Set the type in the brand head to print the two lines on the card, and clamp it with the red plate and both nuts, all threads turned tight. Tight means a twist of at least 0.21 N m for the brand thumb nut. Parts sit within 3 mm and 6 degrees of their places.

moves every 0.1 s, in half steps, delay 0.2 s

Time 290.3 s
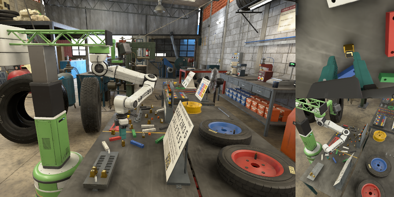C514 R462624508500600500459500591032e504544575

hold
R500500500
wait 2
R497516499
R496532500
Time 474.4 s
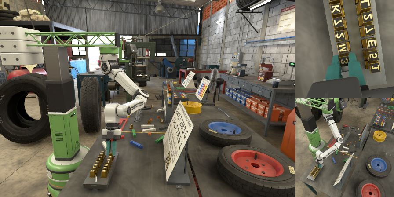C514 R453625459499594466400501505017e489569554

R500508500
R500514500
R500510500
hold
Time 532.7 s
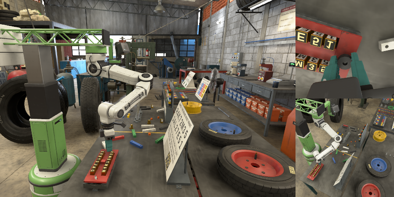C514 R447625473500600500477500597025e497535530

R500500500499610498500e497476486
R500500500500610500500
R500500500500608500500e497472484
R500500500499608498500
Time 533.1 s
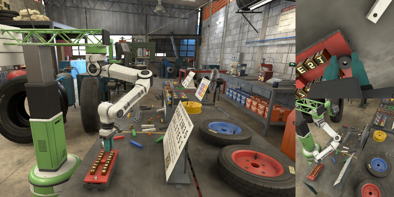C514 R447625473500600500555500584025e497530528

R500500500499610498500
R500500500500610500500e497480488
R498500501500602500500
R498500501500564500500
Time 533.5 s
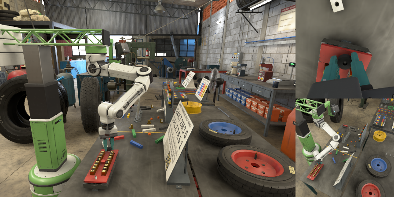C514 R447625473500600500598500518025e496526525

R498500501500524500500
hold
hold
R498500501500500500510
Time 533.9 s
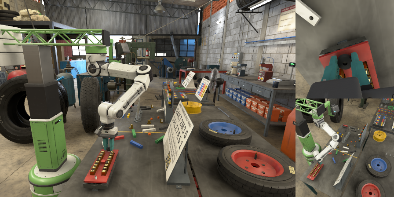C514 R447625473500600500598500479025e496525524

R500500500500500500506
hold
hold
R500500500500492500500
R500500500500456500500
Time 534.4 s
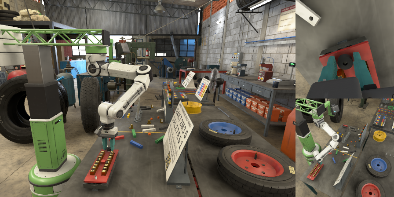C514 R447626473500600500598500479031e496525524

R500498500500416500500e501512506
R500498500500398500500
R500500500500394500500e502516508
R501502502500394500500
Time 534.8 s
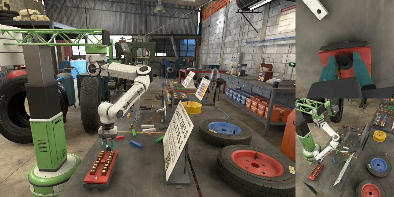C514 R447626473500600500599500511031e496526525

R500498500500394500500e502516508
R500498500500394500500
R500500500500396500500
R500500500500396500500e501522511
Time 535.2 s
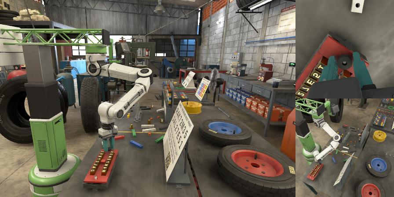C514 R447626473500600500555500584031e497531528

R500500500500394500500
R500498500500394500500
R498500501500394500500e499526512
R499500498500394500500
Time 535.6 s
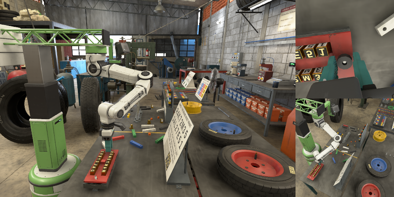C514 R447625473500600500480500598031e497537532

R500500500500394500500e496526511
R500500500500394500500
R500500500500396500500
R500500500500394500500e495532513
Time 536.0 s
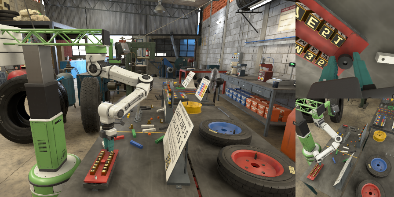C514 R447625473500600500416500555031e497543534

R500498500500394500500
R500498500500394500500e494532514
R500500500500394500500
R500500500500396500500e489536514
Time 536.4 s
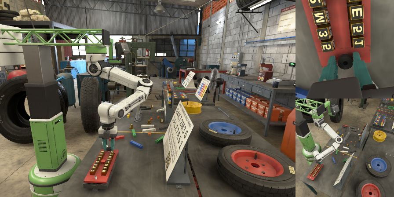C514 R447625473500600500402500480031e495550538

R498500501500396500500
R500500500500394500500e487540515
R500500500500394500500
R500500500500394500500e483540515
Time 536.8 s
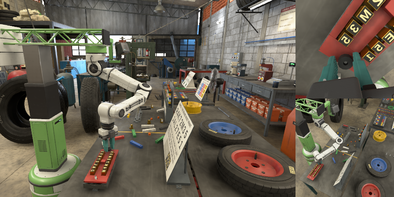C514 R447625473500600500445500417031e493559541

R498500501500394500469
R500500500500394500500e478544515
R500500500500402500500
R500498500499440498500
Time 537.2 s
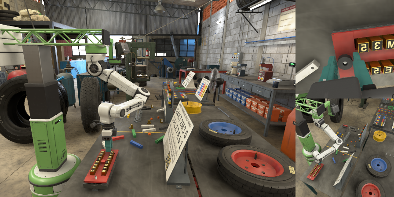C514 R447626473499600500521500402031e489568544

R498500501499486498500
R500500500500540500500e513478494
R500500500500582500500
R500500500500602500500e524452486
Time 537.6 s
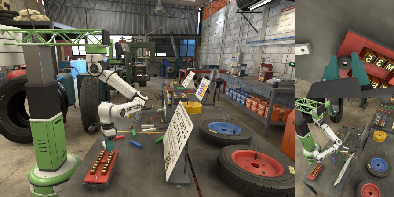C514 R447626473500600500550500413025e488570545

R498498501500606500500
R498498501500606500500
R498498501500606500500e518456482
R498498501500606500500
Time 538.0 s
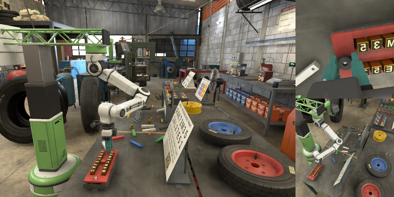C514 R447626473500600500478500402025e492561542

R499498503500606500500e514456482
R499498503500606500500
R499498503502606499500e511458481
R499498503502606499500
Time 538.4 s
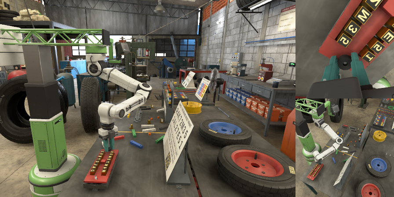C514 R447626472500600500416500446025e495552538

R499498503500606500500e507462483
R502498504500606500500
R502498504501606497500
R502498504501606497500e503466483
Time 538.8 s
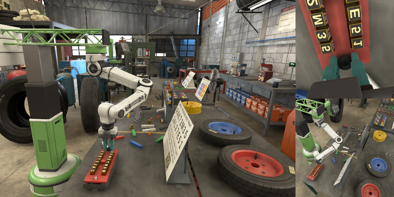C514 R447626472499600500402499522025e497544535

R502498504501606497500
R502498504499604498500e501466484
R504498503499604498500
R504498503501606497500
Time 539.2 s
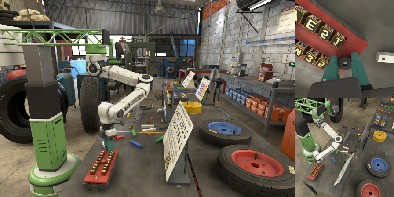C514 R446626473499600500447500585025e497538532

R503498501501606497500e498472483
R503498501499606498500
R503498501499606498500e497472484
R503498501499606498500
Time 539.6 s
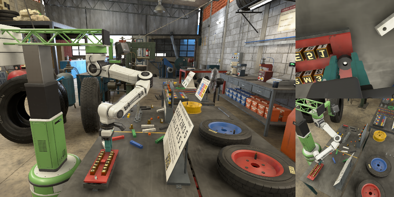C514 R446626473499600500522500598025e497533529

R503498501499606498500e498472487
R502498499499604498500
R502498499499604498500
R502498499499606498500e497480488
